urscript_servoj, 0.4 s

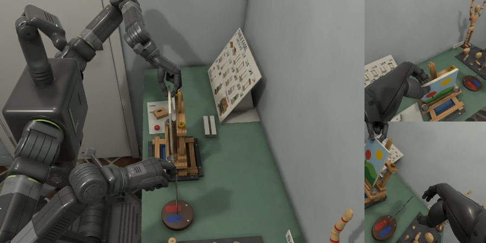R joints 146 104 -113 136 -90 57 -167, 371 -314 311, 38 18 -91, 82 38 42, 46, tips 15 16 124, 24 77 125, 6 77 125, -10 40 66, -21 39 59. L joints 126 44 -96 125 83 -64 92, 406 41 330, -1 -39 -92, -100 8 -2, 3, tips 15 -37 125, 24 -56 125, 5 -54 125, -10 -43 56, -22 -42 51. Torso joints 275. Base. Camera 409 -800 1021, 3 71 -71, 100 -5 0
servoj([2.5438, 1.8202, -1.9783, 2.3660, -1.5714, 0.9951, -2.9211]) # right
rq_move(132) # right
set_thumb([0.015, 0.016, 0.124]) # right
set_index([0.024, 0.077, 0.125]) # right
set_middle([0.006, 0.077, 0.125]) # right
set_ring([-0.010, 0.040, 0.066]) # right
set_little([-0.021, 0.039, 0.059]) # right
servoj([2.1980, 0.7620, -1.6696, 2.1831, 1.4543, -1.1096, 1.6012]) # left
rq_move(248) # left
set_thumb([0.015, -0.037, 0.125]) # left
set_index([0.024, -0.056, 0.125]) # left
set_middle([0.005, -0.054, 0.125]) # left
set_ring([-0.010, -0.043, 0.056]) # left
set_little([-0.022, -0.042, 0.051]) # left
set_torso([0.275])
set_base([0.000, 0.000, 0.0000])

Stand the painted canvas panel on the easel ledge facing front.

rq_move(134) # right
servoj([2.1968, 0.7678, -1.6691, 2.1812, 1.4564, -1.1087, 1.5935]) # left
rq_move(255) # left
set_thumb([0.015, -0.058, 0.116]) # left
set_index([0.022, -0.047, 0.122]) # left
set_middle([0.005, -0.041, 0.118]) # left
set_ring([-0.010, -0.042, 0.056]) # left
set_little([-0.021, -0.041, 0.051]) # left
set_base([0.000, 0.000, -0.0001])
